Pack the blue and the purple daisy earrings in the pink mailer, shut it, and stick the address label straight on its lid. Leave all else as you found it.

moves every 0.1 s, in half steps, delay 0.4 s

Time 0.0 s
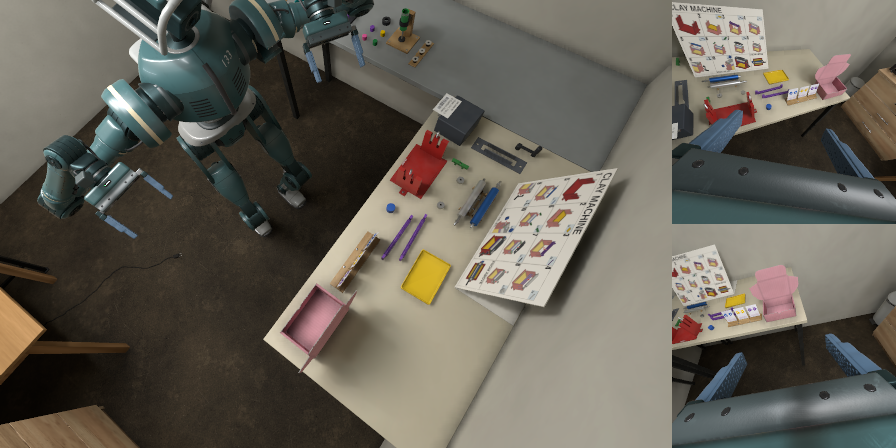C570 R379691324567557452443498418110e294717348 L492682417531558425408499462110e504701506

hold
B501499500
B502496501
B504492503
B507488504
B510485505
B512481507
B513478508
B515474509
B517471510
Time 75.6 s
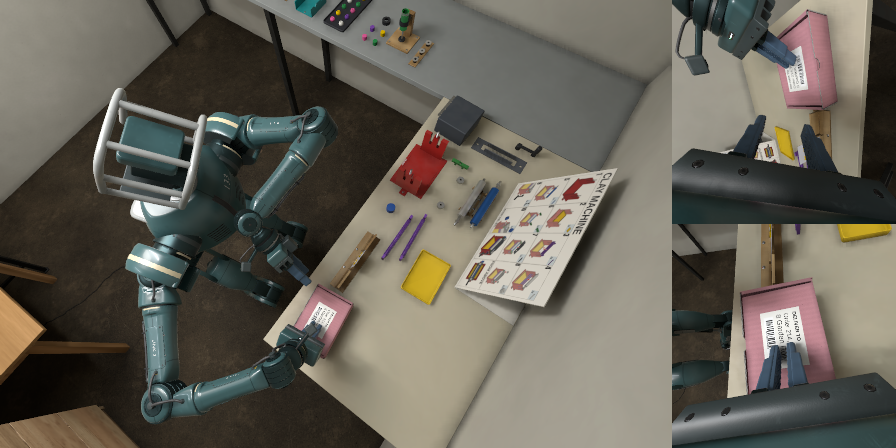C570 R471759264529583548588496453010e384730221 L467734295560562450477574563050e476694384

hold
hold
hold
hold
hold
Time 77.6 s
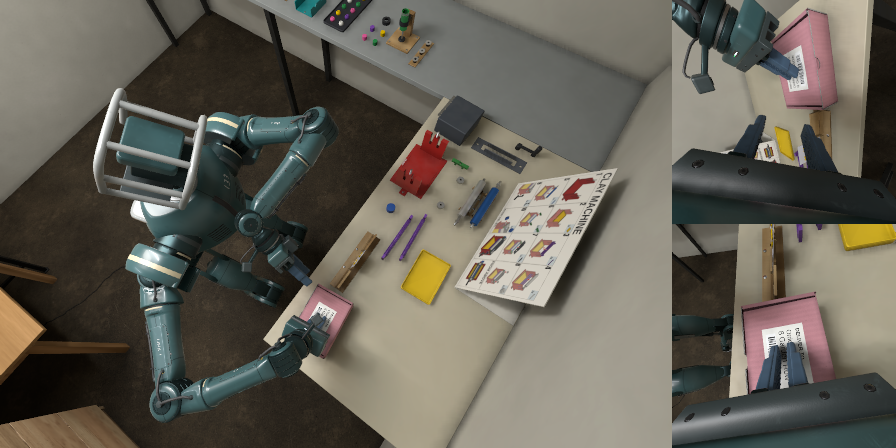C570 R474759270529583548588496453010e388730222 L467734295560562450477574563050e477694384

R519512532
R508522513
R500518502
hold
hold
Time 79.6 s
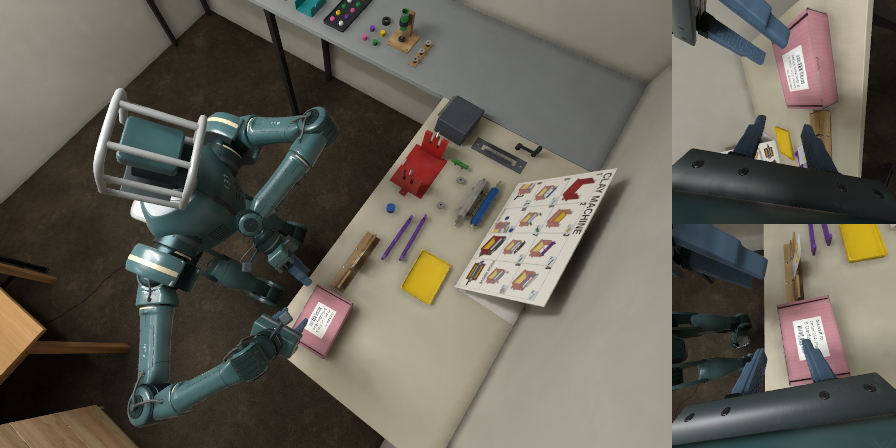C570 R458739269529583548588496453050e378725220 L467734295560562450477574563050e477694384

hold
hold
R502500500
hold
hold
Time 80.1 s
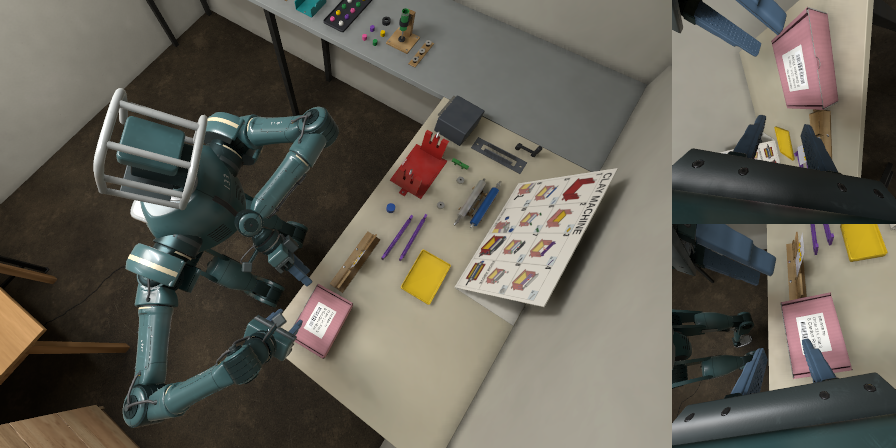C570 R456737268529583548588497453050e376724219 L467734295560562450477574563050e477694384

hold
hold
hold
hold
hold
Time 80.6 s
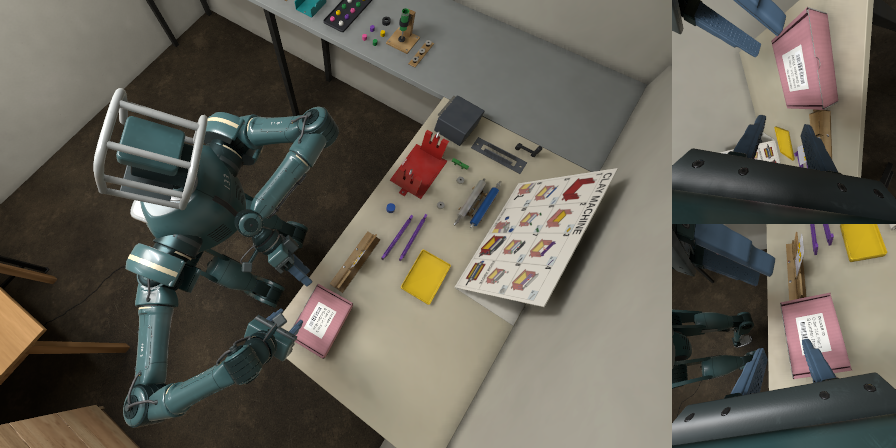C570 R456737268529583548588497453050e376724220 L467734295560562450477574563050e477694384

hold
hold
hold
hold
hold
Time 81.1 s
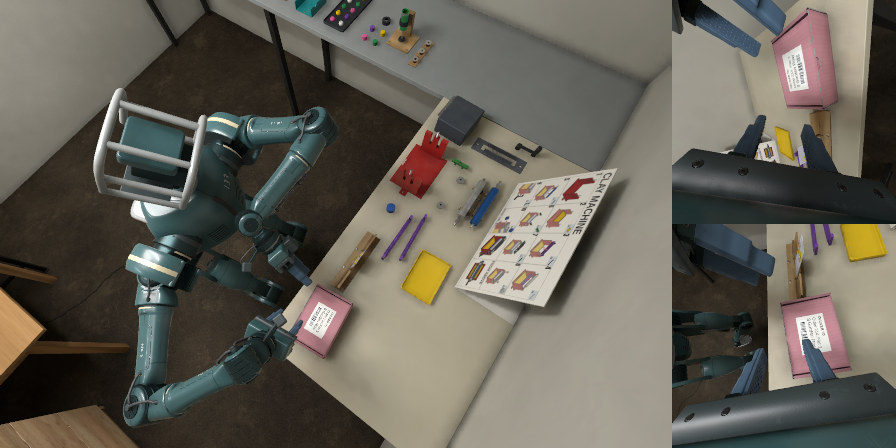C570 R456737268529583548588497453050e376724220 L467734295560562450477574563050e477694384

hold
hold
hold
hold
hold
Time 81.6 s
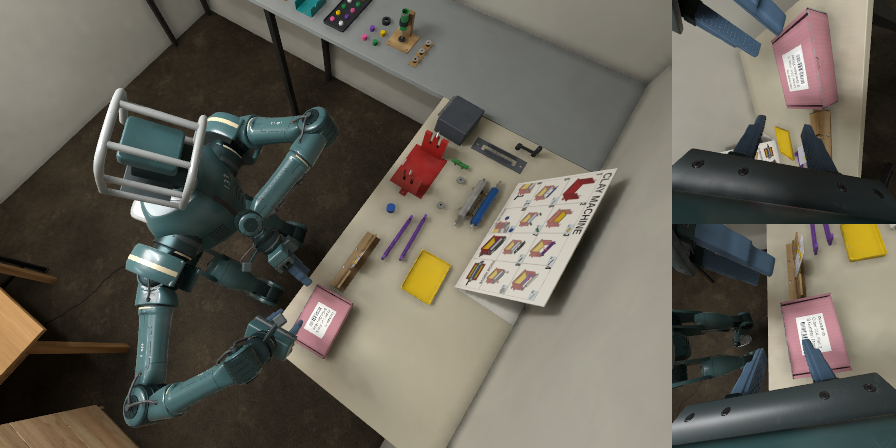C570 R456737268529583548588497453050e376724219 L467734295560562450477574563050e477694384

hold
hold
hold
hold
hold
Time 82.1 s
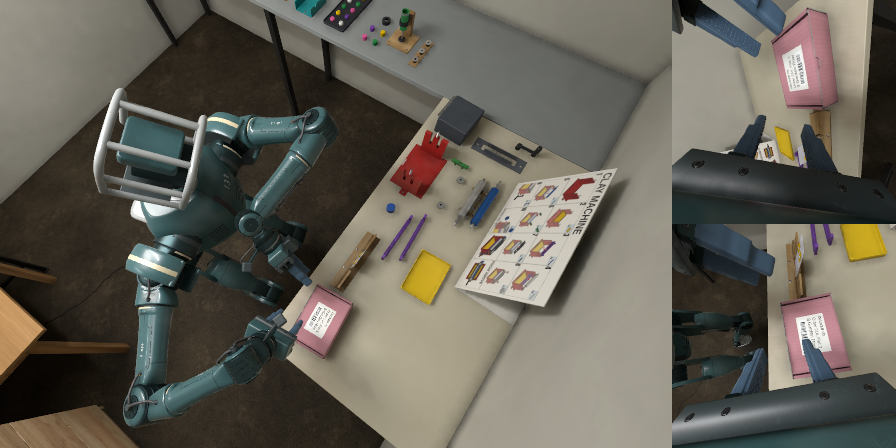C570 R456737268529583548588497453050e376724219 L467734295560562450477574563050e477694384

hold
hold
hold
hold
hold
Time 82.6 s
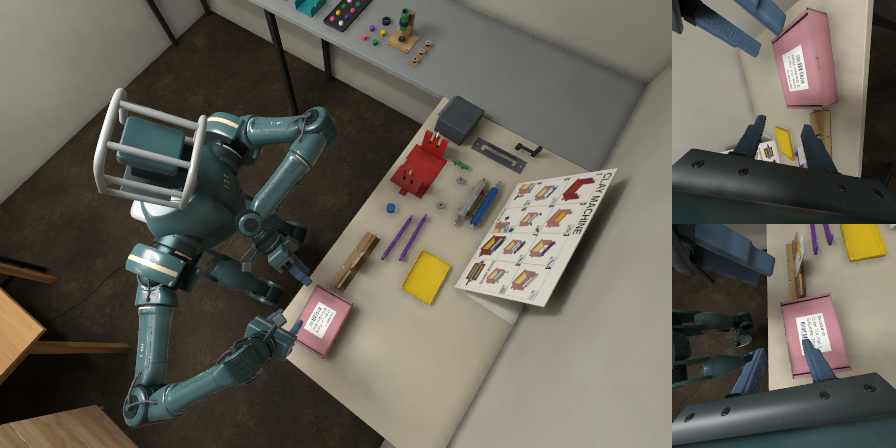C570 R456737268529583548588497453050e376724220 L467734295560562450477574563050e477694384

done
